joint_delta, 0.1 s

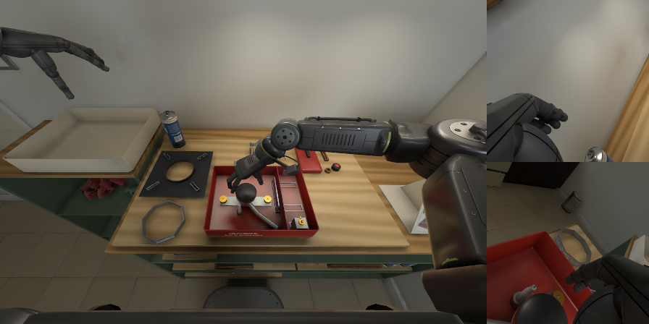R joints 93 37 -100 110 112 -50 -42, 413 -10 138, 2 2 -100, -26 97 1, 80, tips 12 -7 104, 20 86 105, 5 85 106, -8 34 55, -18 33 50. L joints 144 75 -118 93 118 -60 -15, 523 362 407, 26 -16 -95, -81 50 -31, 81, tips 13 10 103, 18 -89 104, 3 -90 105, -11 -90 102, -24 -88 86. Torso joints 741. Base. Head 0 48. Camera 132 1 559, 67 0 -74, 0 -100 0

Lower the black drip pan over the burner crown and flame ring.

R519503520502519476509499t500500500i500500500m500501500r500500500l500500500 B500500500
